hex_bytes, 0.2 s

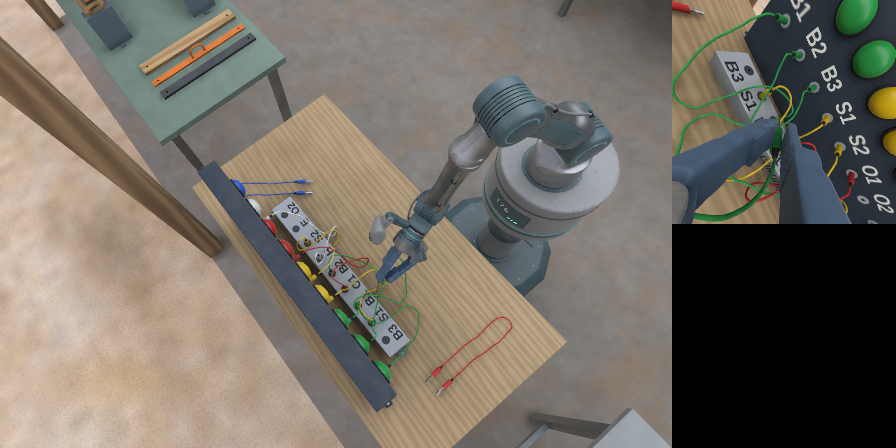R 18 1229 302, -56 55 -62, -79 -57 22, 11. Base. Camera 1382, -9 93 36, 100 9 0

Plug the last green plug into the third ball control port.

8897E48458CB88E668FF9800800800
